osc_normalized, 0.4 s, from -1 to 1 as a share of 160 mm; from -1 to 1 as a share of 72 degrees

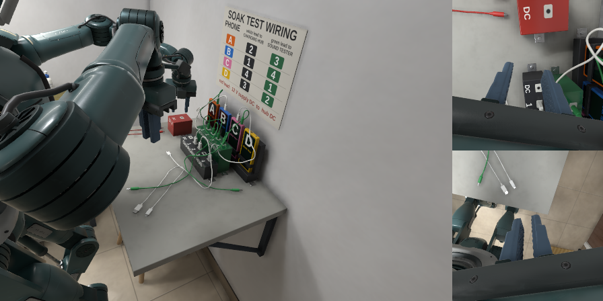R 331 -217 311, 6 3 -100, 44 -90 0, 13. L 566 183 159, 6 18 -98, 95 -31 0, 40. Base. Camera 192 -689 606, 49 68 -55, 85 -51 14

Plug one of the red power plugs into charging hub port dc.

[0.000, 0.000, 0.000, 0.000, 0.000, 0.000, 0.77, -0.268, 0.316, -0.242, -0.237, -0.007, 0.479, 0.28, 0.000, 0.000, 0.000]
